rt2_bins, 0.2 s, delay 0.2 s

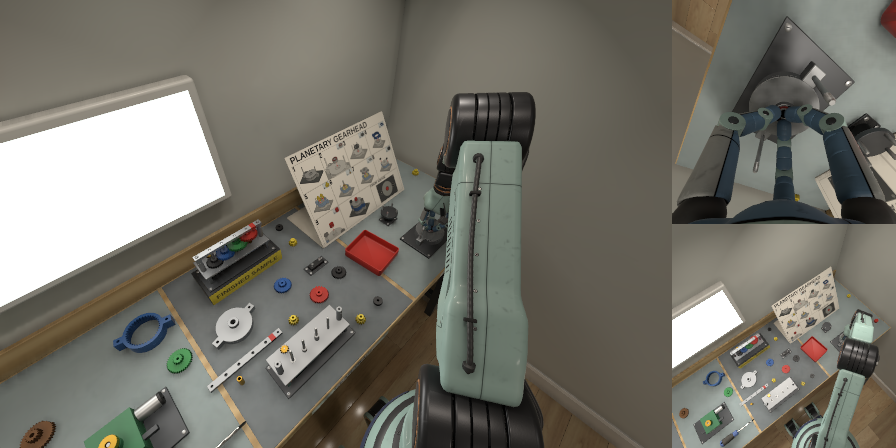R 284 -502 49, 1 -2 -100, 99 12 0, 6, tips 0 -13 146, 9 5 145, -9 5 145. Base. Head -43 46. Camera 30 158 715, 50 -48 -72, -69 -73 0

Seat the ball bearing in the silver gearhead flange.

0 128 126 141 126 127 128 255 128 134 124 120 123 123 136 123 123 128 128 128 128 128
